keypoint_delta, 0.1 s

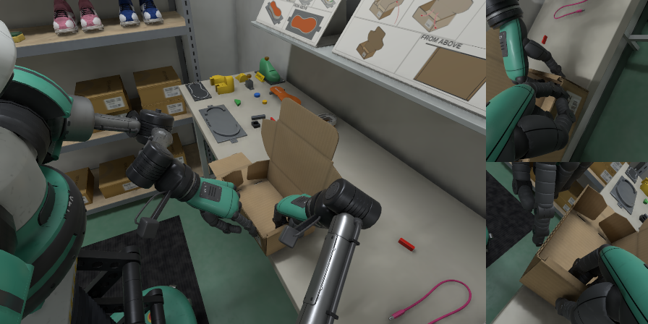R 83 492 327, 0 100 -2, -52 2 85, 5, tips 15 42 123, 21 62 125, 4 62 124, -13 61 121, -28 62 109. L -54 462 336, 5 98 19, -99 3 10, 0, tips 32 -77 94, 29 -109 122, 5 -40 64, -10 -37 59, -22 -38 54. Base. Camera 1371, -2 64 77, 100 4 0

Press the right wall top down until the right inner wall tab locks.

R500501500497500504503499495t500509497i500494498m500498499r500499500l501500500 L504501502500499500500499500t500500500i500500500m500500500r500500500l500500501 B500500500
